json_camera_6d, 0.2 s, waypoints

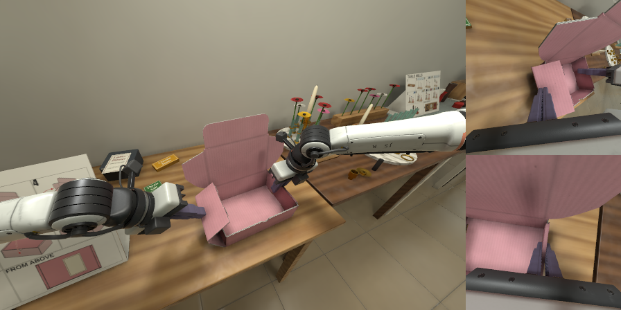R 159 120 566, -12 58 81, 92 -25 31, 8. L -93 162 436, 48 35 81, 79 -57 -22, 1. Camera 489, 0 -79 -62
{"right": {"position": [0.159, 0.120, 0.566], "rotation": [-0.376, -0.778, 0.504, 0.920, -0.245, 0.307], "gripper": 0.008}, "left": {"position": [-0.093, 0.162, 0.436], "rotation": [-0.387, -0.741, 0.548, 0.789, -0.574, -0.219], "gripper": 0.001}}

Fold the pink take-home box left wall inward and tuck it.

{"right": {"position": [0.157, 0.123, 0.566], "rotation": [-0.376, -0.772, 0.512, 0.919, -0.242, 0.310], "gripper": 0.005}, "left": {"position": [-0.099, 0.175, 0.439], "rotation": [-0.387, -0.737, 0.554, 0.780, -0.582, -0.230], "gripper": 0.035}}
